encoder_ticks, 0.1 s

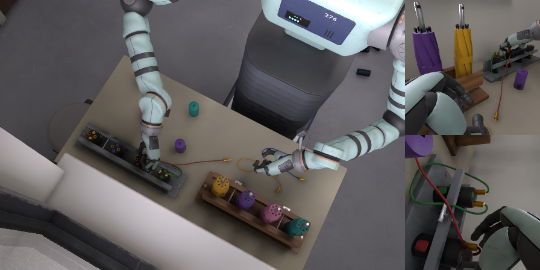R joints 45 58 -58 96 27 -39 20, 587 -259 84, 55 -35 -76, 59 80 6, 8, tips 15 25 91, 15 54 91, 5 37 62. L joints 15 26 -24 116 67 -68 55, 410 44 110, -18 -68 -71, -97 26 0, 8, tips 15 -25 90, 15 -54 91, 5 -36 62. Torso joints 265. Base. Camera 754 12 1312, -26 -12 -96, -48 88 2
2555,2707,1386,3139,2353,1599,2273,8,15,25,91,15,54,91,5,37,62,2218,2347,1775,3362,2816,1278,2675,8,15,-25,90,15,-54,91,5,-36,62,265,0,0,2048

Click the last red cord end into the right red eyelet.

2556,2707,1386,3139,2353,1600,2273,8,15,25,90,15,54,91,5,37,62,2218,2347,1775,3362,2816,1279,2674,9,15,-25,90,14,-54,91,5,-37,62,265,0,0,2048
